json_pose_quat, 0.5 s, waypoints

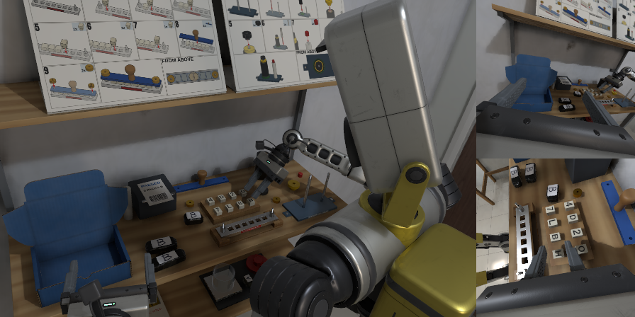R 514 -183 75, 13 62 -78, 98 -21 -1, 36. L 326 359 262, 89 -44 -7, -45 -89 -4, 110. Base. Camera -123 526 774, 60 -60 -52, -66 -75 9
{"right": {"position": [0.514, -0.183, 0.075], "rotation": [0.213, -0.733, -0.593, -0.258], "gripper": 0.036}, "left": {"position": [0.326, 0.359, 0.262], "rotation": [0.144, 0.709, -0.181, 0.667], "gripper": 0.110}, "base": [0.000, 0.000, 0.000]}

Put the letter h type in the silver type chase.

{"right": {"position": [0.512, -0.185, 0.045]}}
